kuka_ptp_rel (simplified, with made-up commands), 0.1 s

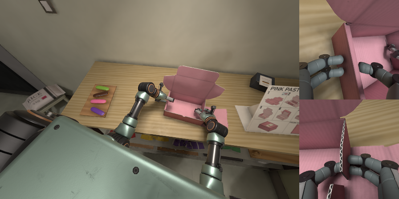R joints 2 -7 89 12 -40 73, 610 -142 17, 78 21 -59, 20 -98 -9, 0, tips 0 -10 129, 12 5 129, -12 6 131. L joints 10 -5 93 25 -77 87, 566 90 49, 41 -50 -76, -16 -87 48, 23, tips 0 23 127, 12 -18 129, -12 -16 128. Torso joints 766. Base. Camera 115 29 696, 52 23 -82, 41 -91 0

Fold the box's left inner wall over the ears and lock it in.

L: PTP_REL {A1 1.29, A2 0.83, A3 0.73, A4 2.71, A5 -4.05, A6 2.97}
L: GRIP(36.9)
L: SET_thumb({thumb_x 0.0, thumb_y 4.7, thumb_z 0.3})
L: SET_index({index_x 0.0, index_y -5.4, index_z -0.1})
L: SET_middle({middle_x 0.0, middle_y -4.4, middle_z 0.8})
